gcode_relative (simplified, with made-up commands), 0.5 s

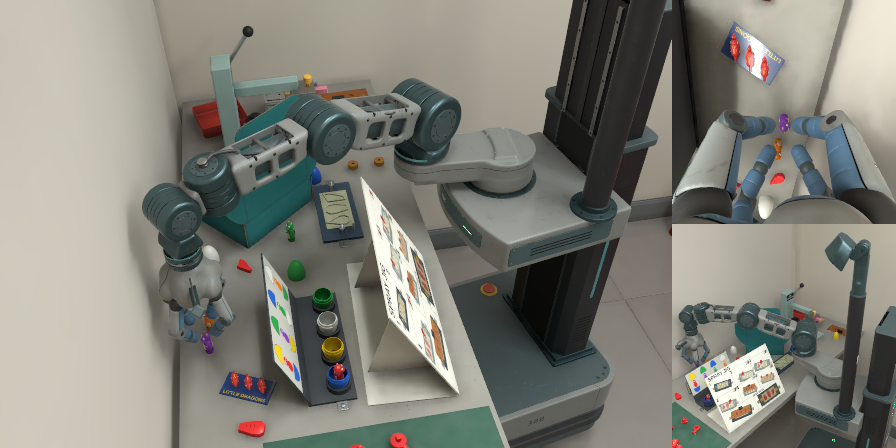R 725 146 80, 0 0 -100, 69 -72 0, 36, tips 0 -28 158, 28 0 158, 0 28 158, -28 0 157. Base. Camera 727 990 1026, -22 -71 -67, -94 33 -4

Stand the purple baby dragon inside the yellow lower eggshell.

G91 G1 X0.8 Y1.1 Z-28.8 A0.0 B0.0 C0.0 S27.3
M100 (thumb) 0.0 4.1 -2.0
M100 (index) -5.1 0.0 -1.9
M100 (middle) 0.0 -6.1 -3.0
M100 (ring) 4.9 0.0 -1.9
